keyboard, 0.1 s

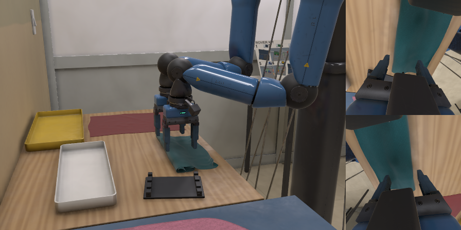R -13 379 1120, 0 100 0, -97 0 -25, 74. L 20 379 983, 0 100 0, 97 0 24, 74. Base. Camera 434, 0 28 96, 100 1 0

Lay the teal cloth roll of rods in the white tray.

R> d1 f10 L> f10
